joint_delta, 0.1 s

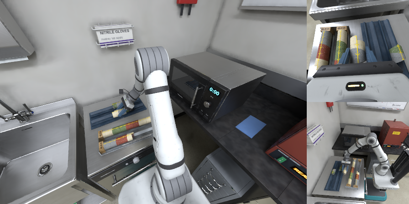R joints 9 31 111 -124 -61 -136, 561 81 113, 5 73 -68, 100 -5 1, 47. Torso joints 486. Base. Camera -2 111 673, 65 -35 -67, -47 -88 0

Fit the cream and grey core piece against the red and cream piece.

R549466567487493455490 B500500500
